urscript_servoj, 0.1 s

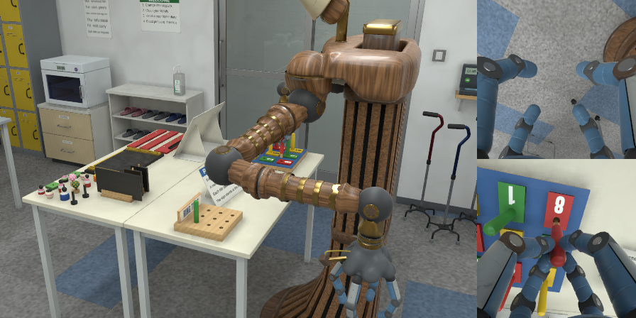R joints 100 87 -109 117 78 -75 -36, 429 -596 927, 0 0 -100, 57 82 0, 15, tips 0 -17 178, 19 0 179, 0 18 178, -16 0 178. L joints 71 80 92 105 -79 -91 -10, -225 737 996, 0 0 -100, 97 -23 0, 80, tips 0 49 179, 49 0 179, 0 -50 179, -50 0 179. Torso joints 385. Base. Camera -312 1719 1755, 37 -85 -37, -92 -40 1
servoj([1.7483, 1.5137, -1.8950, 2.0435, 1.3671, -1.3102, -0.6357]) # right
rq_move(235) # right
set_thumb([0.000, -0.017, 0.178]) # right
set_index([0.019, 0.000, 0.179]) # right
set_middle([0.000, 0.018, 0.178]) # right
set_ring([-0.016, 0.000, 0.178]) # right
servoj([1.2386, 1.3909, 1.6084, 1.8402, -1.3846, -1.5798, -0.1671]) # left
rq_move(151) # left
set_thumb([0.000, 0.049, 0.179]) # left
set_index([0.049, 0.000, 0.179]) # left
set_middle([0.000, -0.050, 0.179]) # left
set_ring([-0.050, 0.000, 0.179]) # left
set_torso([0.385])
set_base([0.000, 0.000, 0.0000])

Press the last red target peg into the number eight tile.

servoj([1.7429, 1.5026, -1.9168, 2.0228, 1.3609, -1.2939, -0.6468]) # right
rq_move(255) # right
set_thumb([0.000, 0.004, 0.166]) # right
set_index([-0.013, 0.000, 0.158]) # right
set_middle([0.002, -0.013, 0.156]) # right
set_ring([0.012, 0.000, 0.160]) # right
servoj([1.2383, 1.3898, 1.6097, 1.8400, -1.3832, -1.5787, -0.1668]) # left
set_thumb([0.000, 0.049, 0.180]) # left
set_middle([0.000, -0.049, 0.179]) # left
set_ring([-0.049, 0.000, 0.179]) # left
set_torso([0.386])
set_base([0.000, 0.000, 0.0001])
